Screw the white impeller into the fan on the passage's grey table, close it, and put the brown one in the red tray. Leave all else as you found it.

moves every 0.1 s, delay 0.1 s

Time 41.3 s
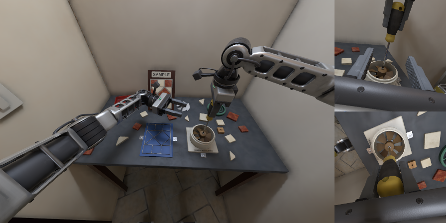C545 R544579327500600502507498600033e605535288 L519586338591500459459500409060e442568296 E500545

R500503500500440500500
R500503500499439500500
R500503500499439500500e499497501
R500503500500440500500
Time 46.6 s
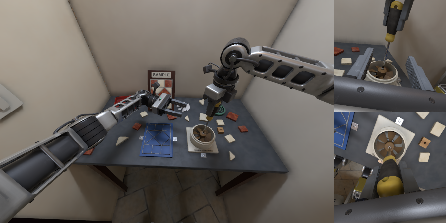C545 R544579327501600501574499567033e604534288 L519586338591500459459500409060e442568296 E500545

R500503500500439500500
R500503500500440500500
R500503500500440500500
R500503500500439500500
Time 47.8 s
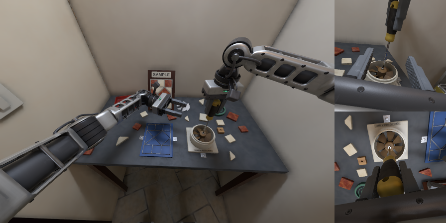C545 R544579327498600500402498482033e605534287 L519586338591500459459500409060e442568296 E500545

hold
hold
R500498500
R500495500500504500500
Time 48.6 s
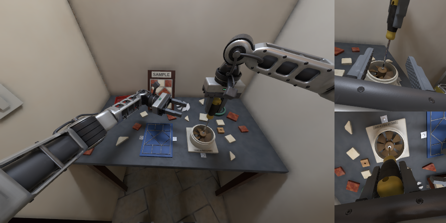C545 R544577327498600500401498513033e605533287 L519586338591500459459500409060e442568296 E500545

R501500500500560500500
R500500500500560500500
R500500500500559500500
R500500500500559500500
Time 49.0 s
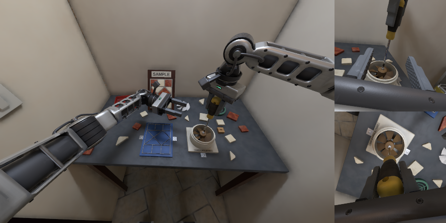C545 R544577327499600501446498584033e605532287 L519586338591501459459500409060e441568296 E500545

R500500500500559500500
R500500500500559500500e499497501
R500500500500559500500
R500500500500560500500
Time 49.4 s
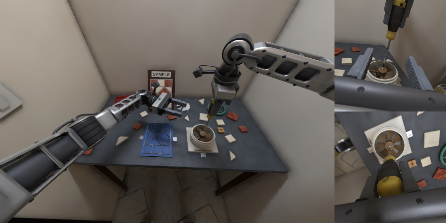C545 R544577327501600501529499596033e605533288 L519586338591500460460500409060e442569296 E500545

R500500500500560500500
R501499500501559500500
R501499500500559500500
R500500500500560500500e499498501
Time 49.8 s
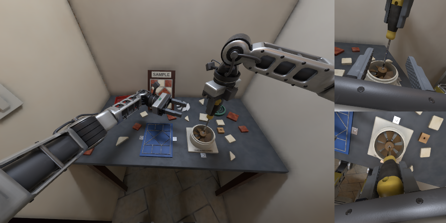C545 R545577327502600501592498539033e604533288 L519586338591500459459500409060e442568296 E500545

R500500500500560500500
R500500500500559500500
R500500499500559500500
R500500499500559500500
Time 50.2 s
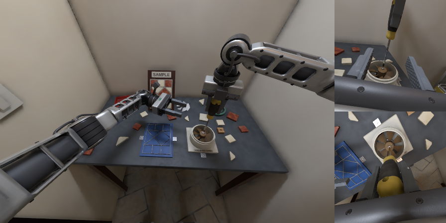C545 R545577327501600499589498455033e604533288 L519586338591500459459500409060e442568296 E500545

R500500500500559500500
R500500500500556500500e499497501
R499503500500536500500
R500506500
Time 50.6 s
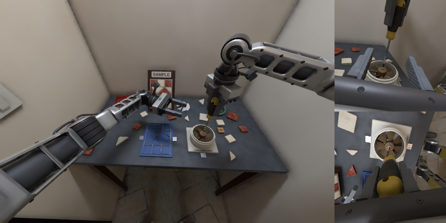C545 R544577327501600498529498404033e604532288 L519586338591501459459500409060e442568296 E500545

R500506500500502500500
R500504500500496500500
R500503500500476500500
R501503500500454500500
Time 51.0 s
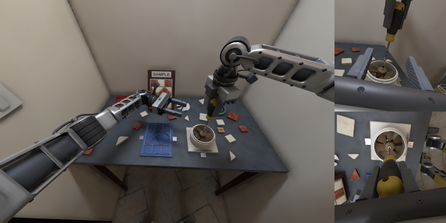C545 R544579327501600499530498404033e604533288 L519586338591501459459500409060e442568296 E500545

R501503500500442500500
R500503500500440500500
R500503500500440499500
R500503500500439499500
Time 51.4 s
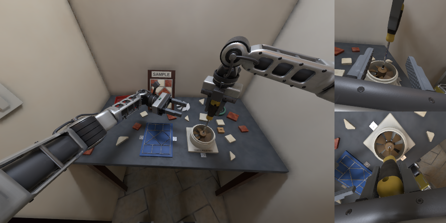C545 R544579327501600500590499456033e604533288 L519586338591501459459500409060e442568296 E500545

R501503500499439500500
R501503500499440500500e501499499
R500503500500440500500
R500503500500440500500
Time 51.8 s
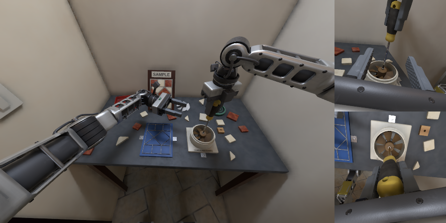C545 R544579327501600501592498540033e604533288 L519586338591500459459500409060e442569296 E500545

R500503500500439500500
R500503500500439500500
R500503500500440500500
R500503500500440500500
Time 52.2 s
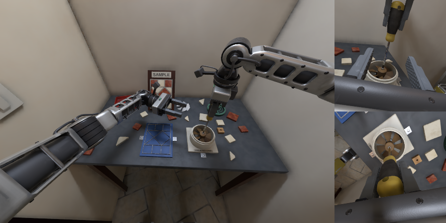C545 R544579327500600502528498596033e605533288 L519587338591500459459500409060e442568296 E500545

R500503500500439500500e500498500
R500503500500439500500
R500503500500440500500
R500503500500440500500
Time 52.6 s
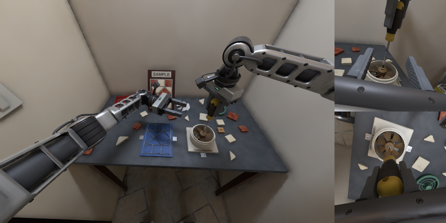C545 R544579327498600501445498583033e605532287 L519586338591500459459500409060e442568296 E500545

R500503500500439500500
R500503500500439500500
R500503500500440500500
R500503499500444500500
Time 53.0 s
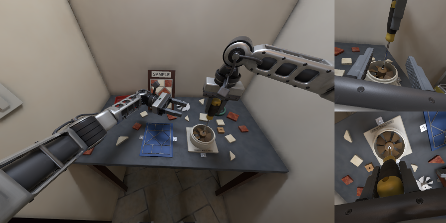C545 R544579327498600500401498512033e605533287 L519586338591501459459500409060e442568296 E500545

R500503499500464500500e500498500
R500503500500485500500
hold
hold
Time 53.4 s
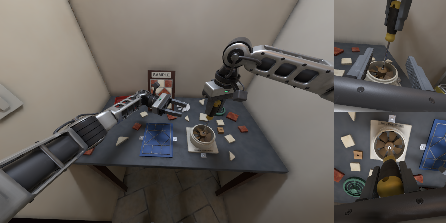C545 R544579327498600499405498469033e605533288 L519586338591500459459500409060e442568296 E500545

R499498500
R500495500500504500500
R500494500500524500500
R500496500500545500500
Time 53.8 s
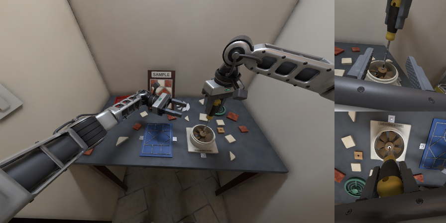C545 R544578327498600499403498475033e605532287 L519587338591500459459500409060e442568295 E500545

R500498500500556500500
R500499500500559500500
R500500500500560500500
R500500500500560500500e499497501
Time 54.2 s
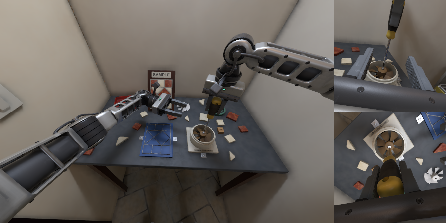C545 R544577327498600501416498554033e605532287 L519587338591500459459500409060e442568296 E500545

R500500500500559500500
R500499500500559500500
R500500500500559500500
R500500500500559500500
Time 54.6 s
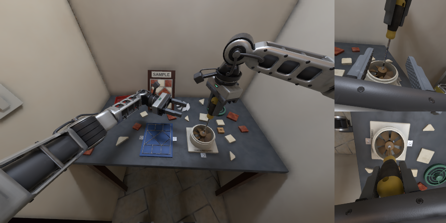C545 R544577327500600502487498599033e605532287 L519586338591500459459500409060e442568296 E500545

R500500500500560500500
R500500500500560500500e498497502
R500500500500559500500
R500499500500559500500
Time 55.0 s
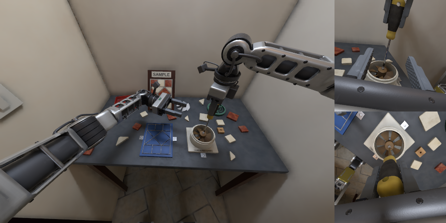C545 R544577327501600501567498574033e604531288 L519586338591500459459500409060e442568296 E500545

R500500500500559500500
R500500500500560500500
R501500500500560500500
R500500499500559500500e501497500
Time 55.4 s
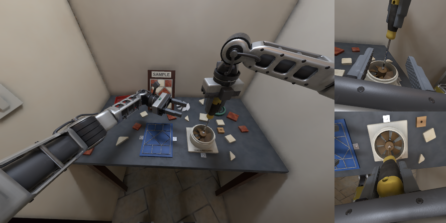C545 R544577327502600500600498496033e604531288 L519586338591500459459500409060e442568296 E500545

R500500499500559500500
R500499500500559499500
R500499500500560500500
R500500500500556500500
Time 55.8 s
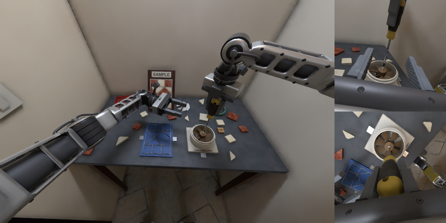C545 R544577327501600498562498422033e604531288 L519586338591500459459500409060e442568296 E500545

R500504500500535500500
R500506500500513500500
R500506500
R500504500500496500500
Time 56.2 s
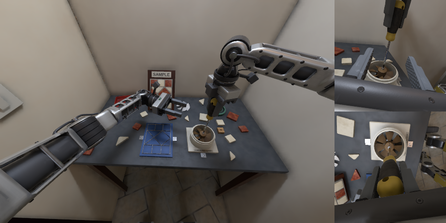C545 R544578327500600498524498403033e604532288 L519586338591500459459500409060e442568296 E500545

R500503500500477500500
R500503500500456500500
R500503500500446500500
R500503500500443500500e500499500
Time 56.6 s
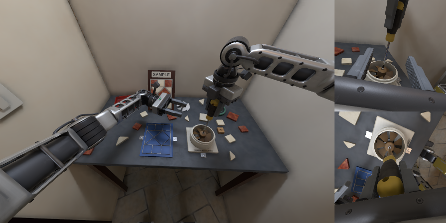C545 R544579327501600499561499421033e604532288 L519586338591501459459500409060e442568296 E500545

R500503500500443500500
R501503500500443500500
R501503500500443500500
R500503500500443500500
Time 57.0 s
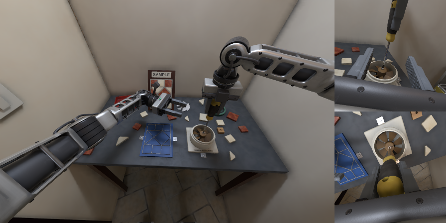C545 R545579327501600500600499491033e604532288 L519586338591500459459500409060e442568296 E500545

R500503500500442499500
R500503500500442499500
R500503500500443500500e501499499
R501503500499443500500
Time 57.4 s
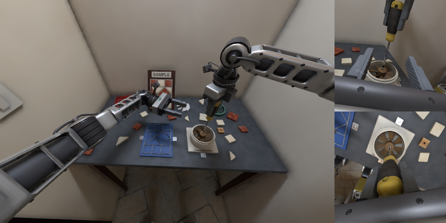C545 R544579327501600502574498567033e604532288 L519586338591500459459500409060e442568296 E500545

R500503500500443500500
R500503500500443500500
R500503500500442500500
R500503500500442499500
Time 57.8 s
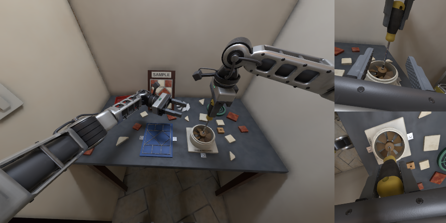C545 R544579327499600502501498600033e605532288 L519587338591500459459500409060e442568296 E500545

R500503500500443499500
R500503500500443500500e500498500
R501503500499443500500
R500503500500443500500
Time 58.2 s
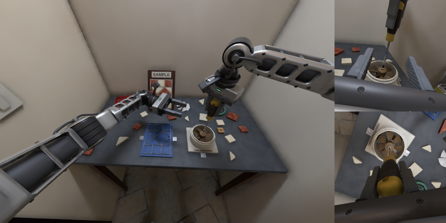C545 R544579327498600501427498569033e605532287 L519586338591500459459500409060e442568296 E500545

R500503500500443500500
R500503500500443500500
R500503500500443500500
R500503500500446500500
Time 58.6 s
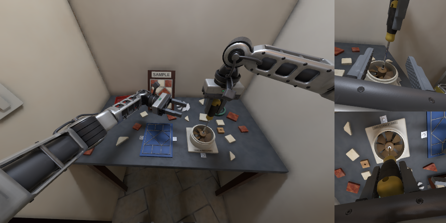C545 R544579327498600500400498494033e605532287 L519586338591500459459500409060e442568296 E500545

R500503500500465500500
R500503500500486500500
hold
hold
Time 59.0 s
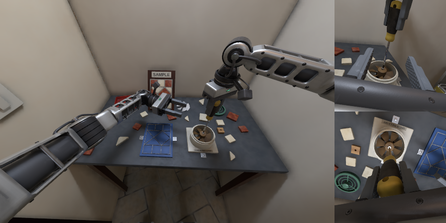C545 R544579327498600499411498455033e605533288 L519586338591500459459500409060e442568296 E500545

R500498500500502500500
R500494500500507500500
R500492500500525499500
R500494500500543499500e500494501
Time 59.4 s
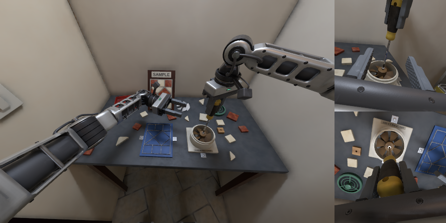C545 R544577327498600499407498463033e605532287 L519586338591500459459500409060e442568296 E500545

R500497500500553499500e500494500
R500498500500555500500 L502499499499500499494
R500498500500555500500 L516493493497500494500
R500497500500555500500 L530486487495500490500
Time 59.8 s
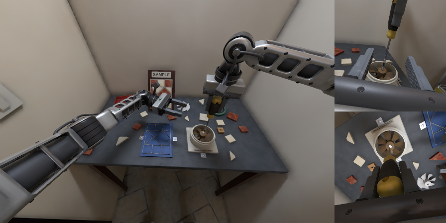C545 R544576327499600500407499537033e605530288 L520586337591499460460500409054e442569295 E500545

R500497500500555500500 L537483484495500488500
R500497501500555500500 L535485484495500489500
R500498501501555500500 L532490486496499492500
R500498500501555500500e501495499 L529495488498499495500
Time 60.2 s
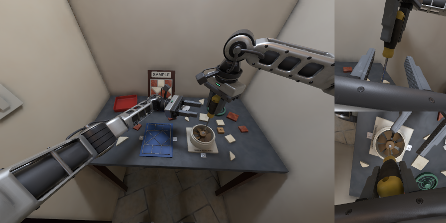C545 R544575327500600500463500593033e605530288 L535579331590481460459499409054e449573293 E500545

R500498500501555500500 L526498488
R500498500500552500500 L523499489500500500460
R500499500500533500500 L514500494500500500460
R500499500 L505501498500500500460
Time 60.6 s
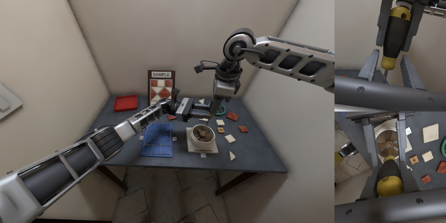C545 R544574327501600501536499593033e604529288 L545578326589478461460499408028e455575290 E500545

R499499501501502501500
R499499501501501501523
hold
hold
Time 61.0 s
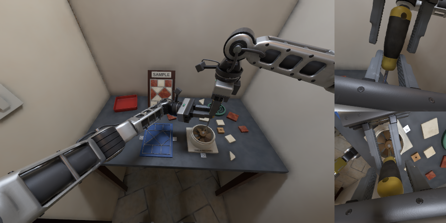C545 R545574327501600502540498592056e605529288 L546579326589478461459500409027e456575290 E500545

hold
L496500502
L479500510
R500502499500502500490 L459498518
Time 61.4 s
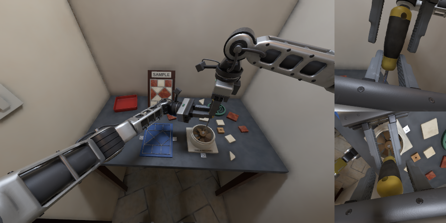C545 R544574327500600502540498591056e605529288 L545579326589478461460500409027e455575290 E500545

R498509497504514499500 L450491518
R498517496509527498500 L451483513
R498521494511533499500 L453480510
R498522494511534501500 L453480510
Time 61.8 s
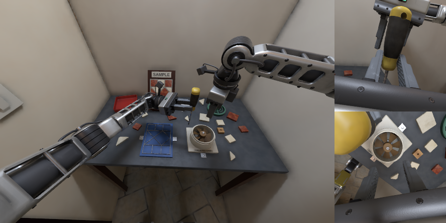C545 R544579326504599510562490577046e605530287 L524574333590479461460500408027e444574292 E500545

R498522495512535502500 L452480511
R498522495513535503500 L452480511
R498521494513534504500 L453480510
R498521494513533505500e497513501 L454480510
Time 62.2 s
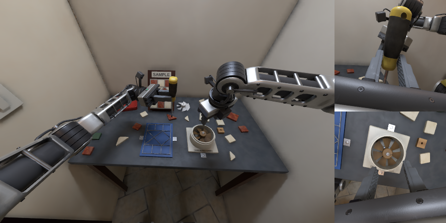C545 R543588323509597524592483535046e606535286 L504566338590478461460500408027e431571292 E500545

R498521494514533506500e497514501 L453480511e478484503
R497521494515532508500e495517501 L456481510
R497521494515532509500 L472488506
R498520495514529510500
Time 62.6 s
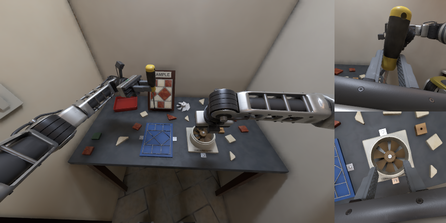C545 R542597321515591538598490486046e605541286 L485558342590478461460500408027e421565293 E500545

R499512497509518507500
R500504499504507502500
R500500500
R500500500500500500500 L500500500
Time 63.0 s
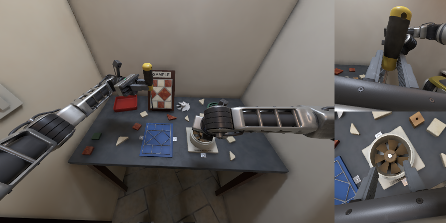C545 R542601320518588545593500463046e603548286 L484557342589478461460500408027e420564293 E500545

R501502501
R503514507
R505526513
R506531515
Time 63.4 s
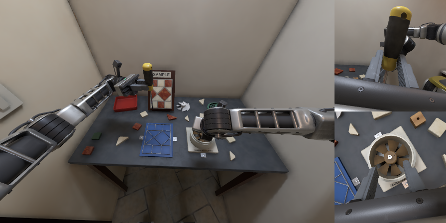C545 R542605322517588545593500463046e604549286 L484557342589478461460500408027e421564293 E500545

R505528513
R504521510
R503513507
R501506504
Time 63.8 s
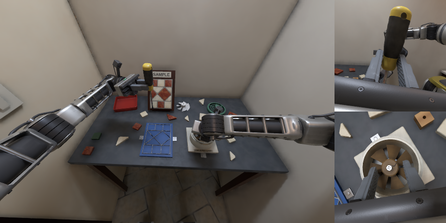C545 R544616327518588545593500463046e603553284 L484557342589478461460500408027e420564293 E500545

R500502501
hold
R500500500500500500460
R500500500500500500460
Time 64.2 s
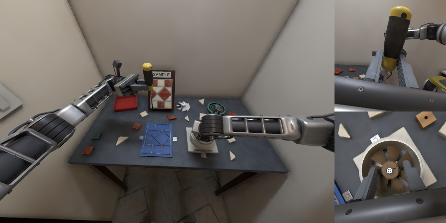C545 R545617327517588545593500464046e603554284 L484557342589478461460500408027e420564293 E500545

R500500500500500500466
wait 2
R500498500
R500496500
R500494500
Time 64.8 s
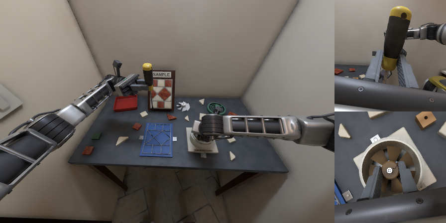C545 R545617327517588545593500464030e603553284 L484557342589478461460500408027e420564293 E500545

R500495500
R500495500
R500493500e501493502
R500480500
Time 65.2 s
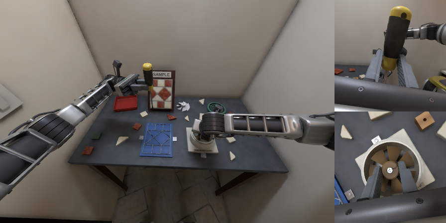C545 R545614327517588545593500464030e603553284 L484557342589478461460500408027e420564293 E500545

R500469500
R500475500
hold
hold
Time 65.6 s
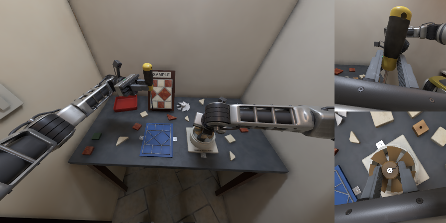C545 R545605327517588545593500464030e604548285 L484557342589478461460500408027e421564293 E500545

hold
R478500506498489501500
R456500512496478501500
R445500515496473500500
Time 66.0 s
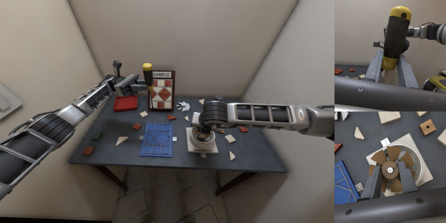C545 R538605329512589545596500474030e603548287 L484557342589478461460500408027e420564294 E500545

R445500515498473501500e470496521
R446499514500473502500
R446499514501473501500
R446500514502473501500
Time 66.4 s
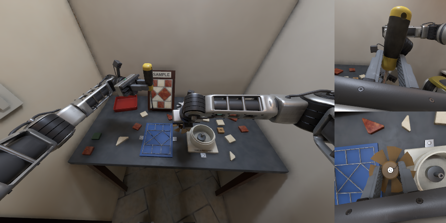C545 R515605335494590543599500513030e590547295 L484557342589478461460500408027e420564293 E500545

R449502514503474501500
R459510511503479502500
R471520507503485501500
R485531503502492501500
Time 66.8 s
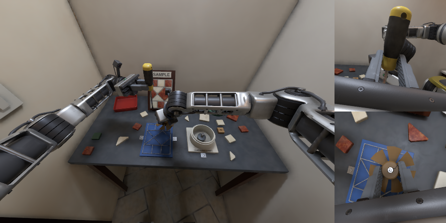C545 R496608341478588542589501545030e578548300 L484557342589478461460500408027e421564293 E500545

R495537501
R500531500e496513497
R501519500500500500516
R500508500
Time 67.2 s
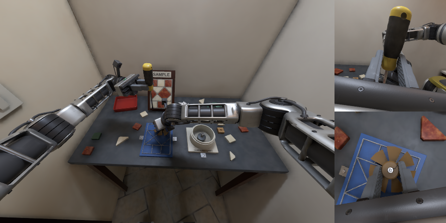C545 R493621341476588542587501550031e574555299 L484557342589478461460500408027e420564293 E500545

hold
hold
R502496498
R506479490
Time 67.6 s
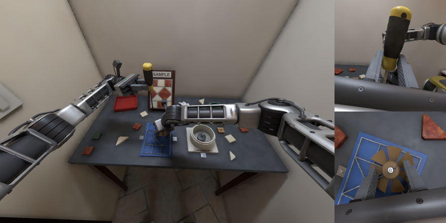C545 R493622341476588542587500550046e574555299 L484557342589478461460500408027e420564293 E500545

R512462485500501500500
R518463495500503500500
R523476512499505500500
R527491531499508499500
